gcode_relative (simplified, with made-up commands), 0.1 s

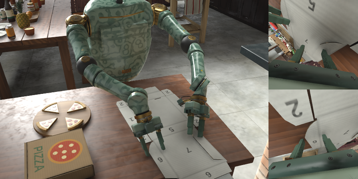R 763 -134 19, 58 7 -81, 2 100 10, 57. L 768 50 37, 59 -45 -67, 1 83 -55, 55. Base. Camera 1359 -466 718, -78 33 -53, 41 91 -3

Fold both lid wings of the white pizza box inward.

T1 G91 G1 X0.3 Y6.8 Z-0.4 A0.0 B0.0 C0.0 S56.7
T2 G91 G1 X0.0 Y0.0 Z0.0 A0.0 B0.0 C0.0 S57.1
M100 (base) 0.0 -0.1 0.0
